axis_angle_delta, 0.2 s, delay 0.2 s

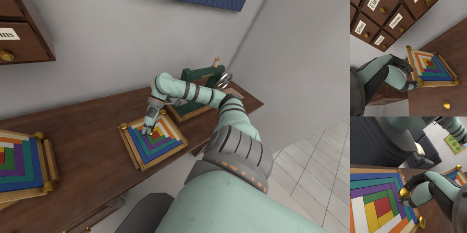R 352 -285 88, 0 5 -100, -24 97 5, 27, tips 13 20 104, 20 59 105, 5 60 105. L 466 130 306, 0 0 -100, -100 0 0, 25, tips 12 -21 104, 20 -59 105, 5 -58 105. Base. Head -54 41. Camera 165 -79 522, 27 -60 -75, -79 -58 18

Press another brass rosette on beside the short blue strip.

right position: -8.6 -5.8 -0.6; rotation: -0.02 0.02 1.00 14.0; gripper: 1.2; thumb: 0.1 1.5 -0.4; index: -0.1 -0.7 -0.2; middle: 0.0 -0.9 -0.3
left position: 0.0 0.0 0.0; rotation: 0.90 -0.43 0.11 0.1; gripper: 2.5; thumb: 0.0 0.0 0.0; index: 0.0 0.0 0.0; middle: 0.0 0.0 0.0
base: 0.0 0.0 0.0
